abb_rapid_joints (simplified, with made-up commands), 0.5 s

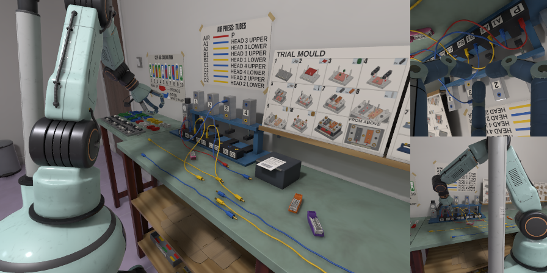R joints -58 18 105 -61 57 72, 397 345 200, 63 -18 -76, 74 44 51, 19, tips 0 -17 133, 16 9 133, -15 9 133. Torso joints 202. Base. Camera -111 -610 438, 60 73 -34, 77 -64 -2
MoveAbsJ [-57.8,17.7,104.8,-61.4,56.8,71.7], v10, fine, tool0;
g_MoveTo 19.4;
Set_thumb [0.0,-17.4,132.8];
Set_index [15.6,8.7,132.5];
Set_middle [-15.3,9.0,132.5];
Set_torso [202.1];
Set_base [0.0,0.0,0.0];

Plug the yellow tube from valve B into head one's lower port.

MoveAbsJ [-47.3,6.2,119.0,-55.5,58.0,34.5], v400, fine, tool0;
g_MoveTo 19.6;
Set_thumb [0.0,-17.7,133.1];
Set_index [16.1,8.7,132.9];
Set_middle [-15.1,9.1,132.6];
